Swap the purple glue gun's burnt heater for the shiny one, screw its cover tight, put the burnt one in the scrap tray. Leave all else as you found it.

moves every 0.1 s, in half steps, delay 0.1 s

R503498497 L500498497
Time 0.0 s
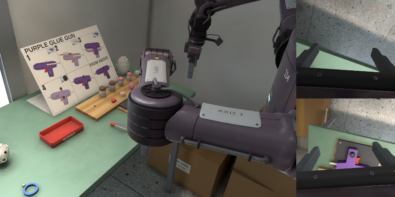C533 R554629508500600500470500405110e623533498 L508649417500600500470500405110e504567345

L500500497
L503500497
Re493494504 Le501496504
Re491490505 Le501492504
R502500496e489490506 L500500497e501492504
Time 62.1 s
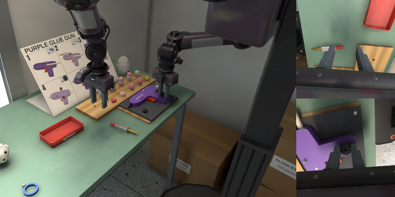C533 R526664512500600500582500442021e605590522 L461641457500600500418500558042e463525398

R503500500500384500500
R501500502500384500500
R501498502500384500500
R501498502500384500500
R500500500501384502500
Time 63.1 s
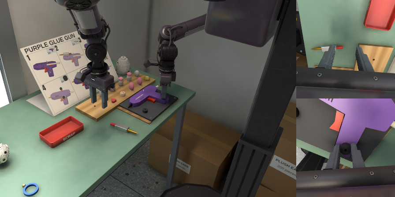C533 R526664512500600500494500600021e590575548 L461641457500600500418500558042e463525398

R500498500500384500500
R500498500498382501500e476476518
R502498499498382501500
R502498499500384500500
R502498499500410500500
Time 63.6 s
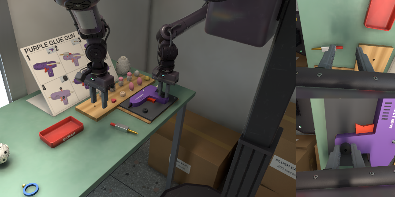C533 R526664512500600500408500538021e583568554 L461641457500600500418500558042e463525398

R502498499500456500500
hold
hold
hold
R503500500500500500513
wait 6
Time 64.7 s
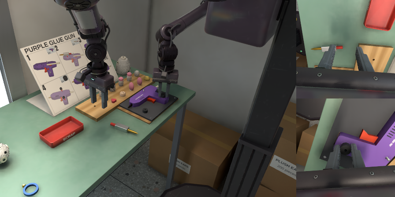C533 R526664512500600500400500509021e580565555 L461641457500600500418500558042e463525398

hold
hold
hold
R502498499500528500500
R502498499500576500500
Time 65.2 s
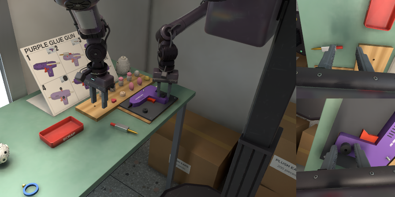C533 R526664512500600500400500509034e580565555 L461641457500600500418500558042e463525398

R503498500500606500500
R503500500500616500500
R503500500501618502500
R503498500501616502500e528532474
R502498499500616500500
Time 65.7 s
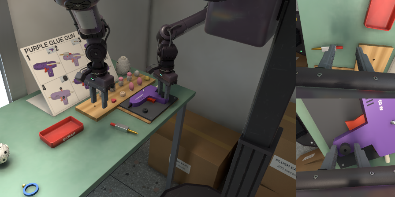C533 R526664512500600500448500586034e586571551 L461641457500600500418500558042e463525398

R502500499500618500500
R502500499501618502500
R503500500501616502500
R502498499500616500500
R502498499500616500500e520528458
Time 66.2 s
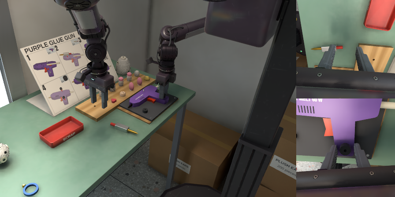C533 R526664512500600500555500584034e594579544 L461641457500600500418500558042e463525398

R502500499500616500500
R503500500502616499500
R503500500502618499500
R502500499501618502500e524526441
R502498499501616502500
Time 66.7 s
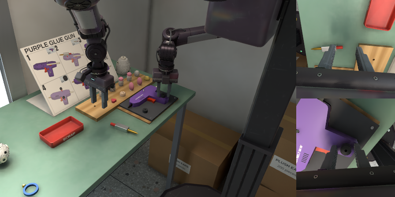C533 R526664512501600500599499487034e600586532 L461641457500600500418500558042e463525398

R503498500500616500500
R503500500500616500500
R502500499503616500500
R503498500503616500500
R503498500500616500500
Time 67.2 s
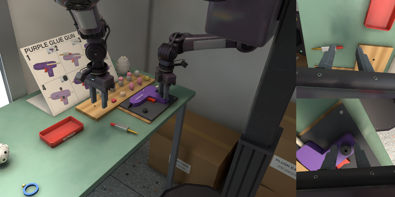C533 R526664512500600500531500405034e608591514 L461641456500600500418500558042e463525398

R503500500500616500500
R500498500501616502500
R500498500501616502500
R502498499501616502500
R503500500503616500500
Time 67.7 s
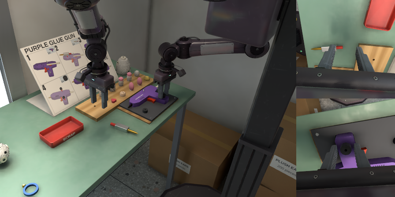C533 R526664512500600499427500431034e613592503 L461641456500600500418500558042e463525398

R503500500502616499500
R501498502500614500500
R500498500501616502500
R502500499501616502500
R503500500501616502500
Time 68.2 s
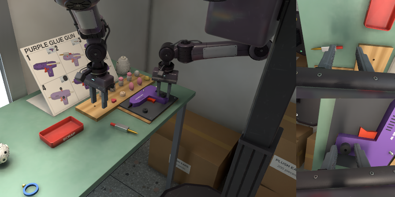C533 R526664512500600499407500535034e614592498 L461641456500600500418500558042e463525399

R503498500502616499500e487502490
R503498500502616499500
R503500503500616500500
R503500500500616500500
R502500499502616499500
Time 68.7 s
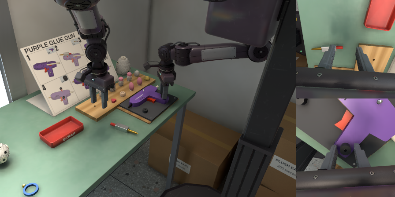C533 R526664512500600499491501600034e610592492 L461641457500600500418500558042e463525398

R501498502502616499500
R501498502503588500500
R503500500502540499500
hold
R504498502500500500500
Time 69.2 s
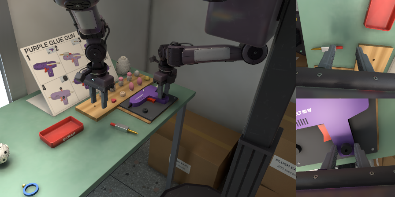C533 R526664512500600500570500572034e603591485 L461641456500600500418500558042e463525398

hold
hold
R502500499500498500478
hold
hold
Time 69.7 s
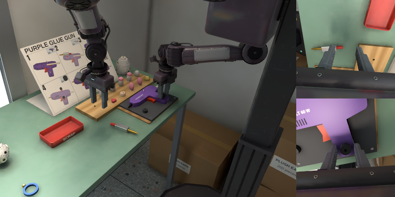C533 R526664512500600500570500572034e603591485 L461641456500600500418500558042e463525399

hold
hold
hold
R501498502500474500500
R501498502500426500500
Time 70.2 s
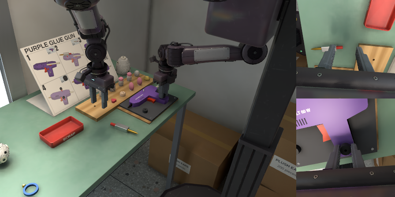C533 R526664512500600500569500572022e603591485 L461641456500600500418500558042e463525398

R501498502498394501500
R503498500498384501500
R503500500498382501500
R503498500498384501500
R503498500498384501500
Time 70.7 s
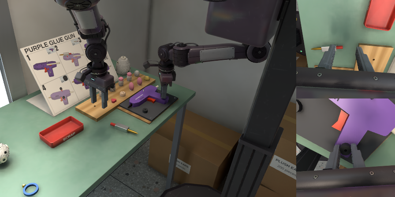C533 R526664512500600500483500599022e610592493 L461641457500600500418500558042e463525399

R503498500498384501500
R503500500498384501500
R503500500498384501500
R503498500499384498500
R502498499499384498500
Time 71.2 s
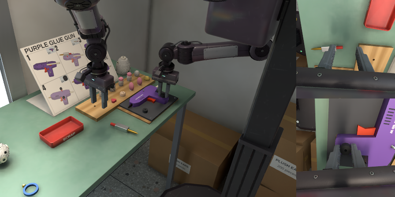C533 R526664512500600500404500528022e614592498 L461641456500600500418500558042e463525398

R503500500500384500500
R503500500500384500500e490502526
R503498500499384498500
R501498502499384498500
R503500500500384500500
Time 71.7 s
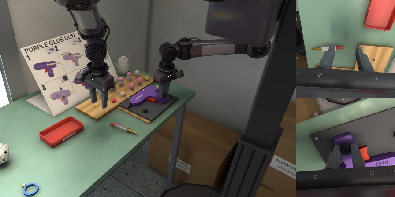C533 R526664512500600500433500425022e614592504 L461641456500600500418500558042e463525398

R503500500500384500500
R503498500502384499500
R502498499500382500500
R503498500500384500500e466492554
R501498502500384500500
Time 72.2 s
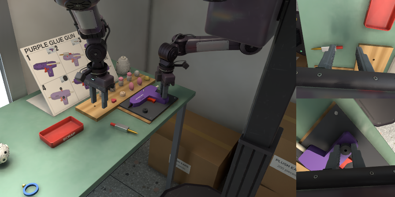C533 R526664512500600500539500408022e609591513 L461641457500600500418500558042e463525398

R501498502500384500500
R502498499500384500500
R503498500500384500500
R501498502500384500500
R503498500500384500500
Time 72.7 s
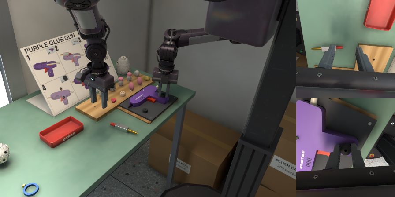C533 R526664512500600500600500495022e601586531 L461641457500600500418500558042e463525398

R503498500500384500500
R503498500500384500500e475474539
R502498499500384500500
R502498499500382500500
R501498502500382500500
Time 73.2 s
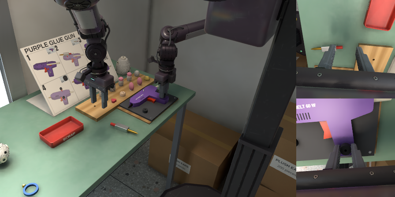C533 R526664512500600500549500587022e594579543 L461641457500600500418500558042e463525398

R501498502500384500500
R502498499500384500500e475476523
R502498499500382500500
R502498499500382500500
R501498502500384500500
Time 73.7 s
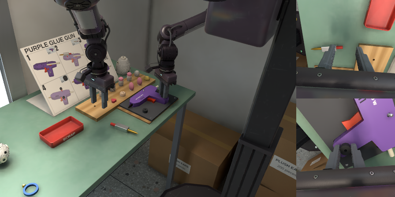C533 R526664512500600500442500581022e587571551 L461641457500600500418500558042e463525398

R501498502499384498500
R503496500499410498500
R503490500500458500500
R503490500
hold
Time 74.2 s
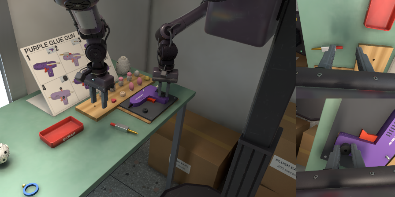C533 R526663512500600500400500509022e581565555 L461641457500600500418500558042e463525398

R502498499500500500500
hold
hold
R503488500
R502478499500506500500
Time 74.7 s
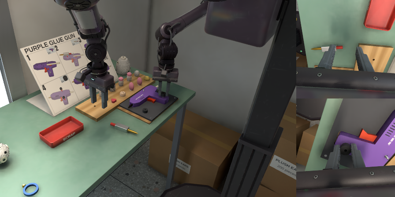C533 R526662512501600500400501509022e580565555 L461641457500600500418500558042e463525398

R498482491500540500500e505512491
R493492482500576500500
R492498475500596500500
R490500475501604502500
R490500475501608502500
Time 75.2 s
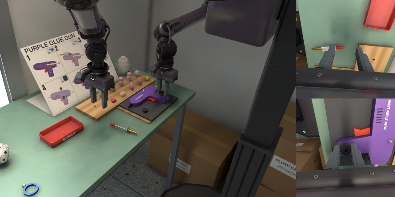C533 R524659508500600499423501563022e582569552 L461641457500600500418500558042e463525398

R490498475501610502500
R490500475500610500500
R491500474500608500500e504534458
R491498474501608502500e506534454
R491498476501608502500e504530455
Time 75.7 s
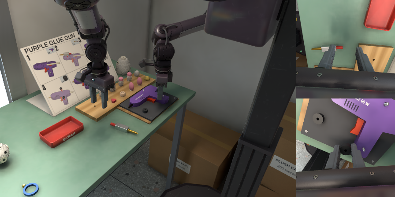C533 R521659501500600500516500599022e583577542 L461641457500600500418500558042e463525398

R490500475500608500500e502528452
R490502475500608500500
R493506482500608500500
R497512490501608502500
R501520494501610502500
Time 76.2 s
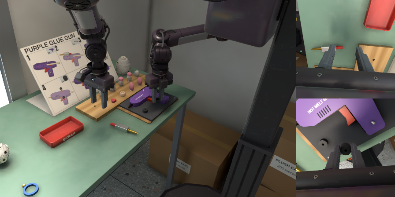C533 R518660495500600500593500536022e586585529 L461641456500600500418500558042e463525398

R503524497500608500500
R503524500500602500500
R503524500501592502500
R503526500501558502500
R501524502501522502500
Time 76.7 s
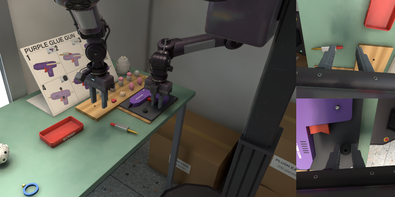C533 R518667494501600500584500446022e594590520 L461641456500600500418500558042e463525398

R501514502
hold
hold
hold
R503500500500500500540
R503500500498500501540
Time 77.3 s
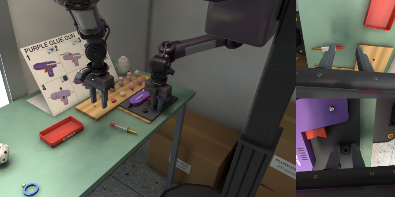C533 R518670494500600501582500442022e594590520 L461641456500600500418500558042e463525398

R503500500498500501540
R503500500500500500540
R503500500500500500540
R500498500500500500535
hold
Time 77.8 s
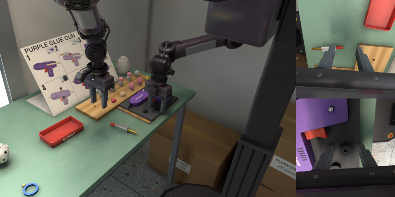C533 R518670494500600500582500442059e594590521 L461641456500600500418500558042e463525398

hold
hold
hold
R503486500
R503464500
R490450510
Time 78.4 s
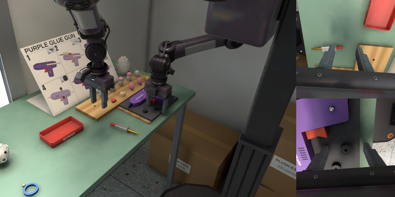C533 R518669494500600500582500442072e594590520 L461641456500600500418500558042e463525398

R469446528
R447456546
R431474557
R432486556
R449490545
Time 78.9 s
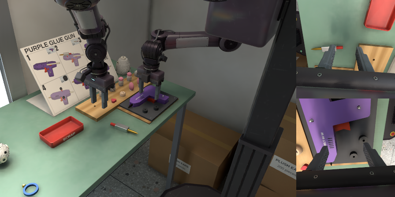C533 R507657503500600500582500442072e586590514 L461641456500600500418500558042e463525398

R473492527
R490494510
hold
hold
hold
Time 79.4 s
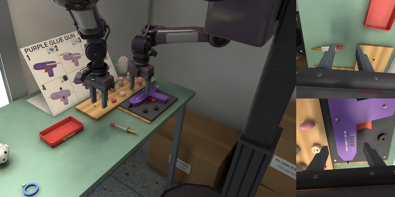C533 R498656510500600500582500442072e578587517 L461641456500600500418500558042e463525398

R503518500
R503536500500498500500
R504540502
R504536502
R504530499
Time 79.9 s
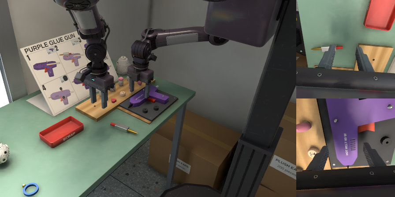C533 R498662510500600500582500443072e578586520 L461641457500600500418500558042e463525398

R504524499
R503514500
hold
hold
hold
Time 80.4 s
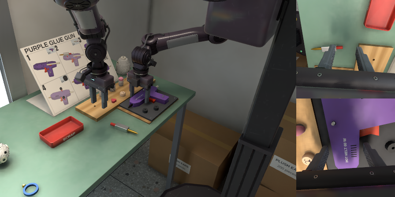C533 R498668510500600500582500443072e577585522 L461641456500600500418500558042e463525398

hold
hold
R506498501
hold
R503498500
hold
hold
R503498500500500500470
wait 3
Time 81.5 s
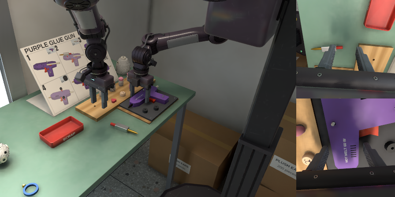C533 R499668510500600500582500443072e578586522 L461641456500600500418500558042e463525398

hold
hold
hold
hold
Re502504490
Re512512474
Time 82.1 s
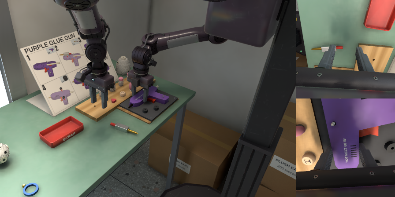C533 R499668510500600500582500443052e578586522 L461641456500600500418500558042e463525398

Re519514466
Re519514466
Re516512469
Re514508470
Re513506471
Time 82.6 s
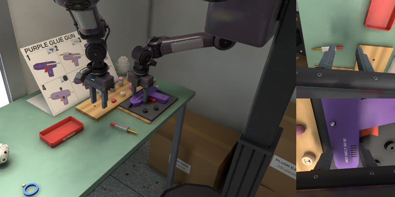C533 R499668510500600500582500443052e583589513 L461641456500600500418500558042e463525398

Re510506474
Re507504476
Re504502476
R503492500
R503480500
